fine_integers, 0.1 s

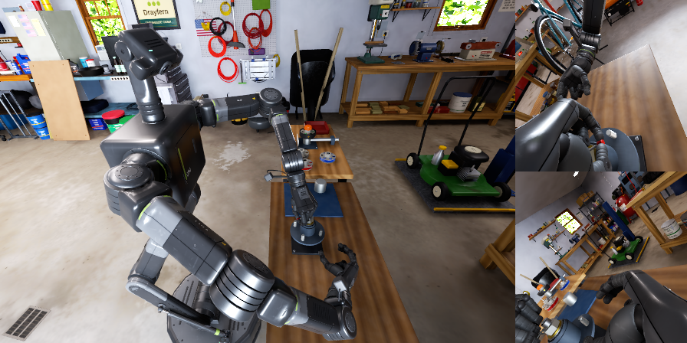R 527 -135 120, -34 92 -17, 94 35 0, 55, tips 15 12 125, 23 82 126, 7 82 125, -10 40 66, -21 40 59. L 430 -17 131, -2 0 -100, -41 91 0, 0, tips 17 -36 106, 19 -54 108, 6 -44 65, -10 -43 57, -22 -41 52. Base. Camera 349 -615 776, -8 81 -57, 100 7 -4
52739,-13530,12041,-10442,-14979,-8798,5528,1483,1178,12463,2319,8185,12567,677,8226,12527,-980,3985,6575,-2112,3959,5930,43031,-1699,13124,6638,-30550,-9,0,1715,-3562,10602,1917,-5425,10763,628,-4431,6477,-1008,-4275,5696,-2190,-4086,5182,0,0,0

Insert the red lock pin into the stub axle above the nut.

52740,-13530,12048,-10442,-14981,-8800,5510,1483,1158,12463,2322,8202,12568,680,8252,12521,-985,3978,6566,-2087,3961,5941,43509,-1573,13219,6618,-30542,-29,0,1790,-3887,10468,1977,-5056,10570,628,-4432,6468,-1017,-4296,5689,-2157,-4087,5174,1,-6,-6
